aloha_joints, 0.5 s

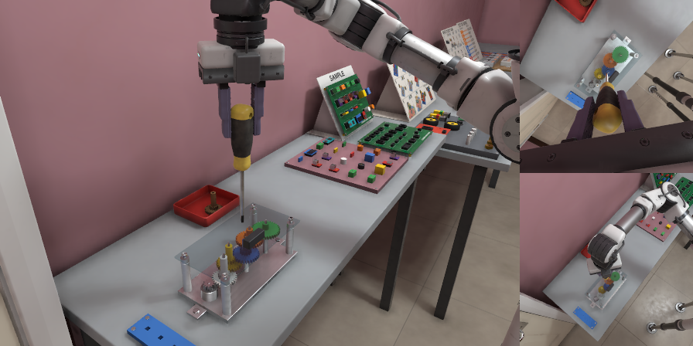R joints -5 109 -71 101 -69 106 -48, 480 394 1077, 3 -1 -100, -34 -94 0, 33. Torso joints 590. Base. Camera 12 692 1275, 73 -52 -44, -58 -82 1
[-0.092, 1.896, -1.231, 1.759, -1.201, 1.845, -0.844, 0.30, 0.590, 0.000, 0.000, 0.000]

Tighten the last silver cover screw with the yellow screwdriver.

[0.120, 1.867, -1.119, 1.985, -1.126, 1.832, -2.005, 0.21, 0.590, 0.000, 0.000, 0.000]
